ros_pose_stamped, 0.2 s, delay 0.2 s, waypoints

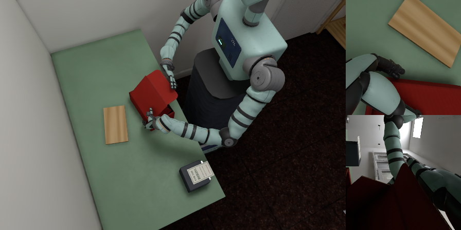R 356 -28 171, 69 57 -45, -26 77 59, 24, tips 47 87 62, 22 121 81, 3 127 88. L 479 69 100, -8 -90 -43, -53 -32 78, 76, tips 12 5 105, 18 -84 106, 4 -84 105. Base. Camera 607 571 1225, -21 -37 -91, -93 36 7
right_pose: {position: {x: 0.3563, y: -0.0283, z: 0.1707}, orientation: {x: 0.010, y: 0.850, z: 0.343, w: 0.399}}
right_gripper: {position: 0.0238}
right_thumb: {thumb_x: 0.0469, thumb_y: 0.0874, thumb_z: 0.0623}
right_index: {index_x: 0.0222, index_y: 0.1207, index_z: 0.0813}
right_middle: {middle_x: 0.0033, middle_y: 0.1268, middle_z: 0.0884}
left_pose: {position: {x: 0.4791, y: 0.0688, z: 0.1000}, orientation: {x: 0.805, y: -0.255, z: 0.117, w: 0.523}}
left_gripper: {position: 0.0759}
left_thumb: {thumb_x: 0.0118, thumb_y: 0.0047, thumb_z: 0.1045}
left_index: {index_x: 0.0180, index_y: -0.0838, index_z: 0.1055}
left_middle: {middle_x: 0.0038, middle_y: -0.0840, middle_z: 0.1050}
base: {forward: 0.0000, left: 0.0000, turn_left: 0.000}

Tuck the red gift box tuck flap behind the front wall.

right_pose: {position: {x: 0.3598, y: -0.0190, z: 0.1207}, orientation: {x: 0.009, y: 0.851, z: 0.342, w: 0.398}}
right_gripper: {position: 0.0245}
right_thumb: {thumb_x: 0.0469, thumb_y: 0.0875, thumb_z: 0.0624}
right_index: {index_x: 0.0221, index_y: 0.1205, index_z: 0.0815}
right_middle: {middle_x: 0.0033, middle_y: 0.1290, middle_z: 0.0852}
left_pose: {position: {x: 0.4787, y: 0.0680, z: 0.0989}, orientation: {x: 0.802, y: -0.264, z: 0.123, w: 0.522}}
left_gripper: {position: 0.0752}
left_thumb: {thumb_x: 0.0101, thumb_y: 0.0041, thumb_z: 0.1045}
left_index: {index_x: 0.0179, index_y: -0.0830, index_z: 0.1051}
left_middle: {middle_x: 0.0037, middle_y: -0.0838, middle_z: 0.1050}
base: {forward: 0.0002, left: -0.0008, turn_left: 0.000}
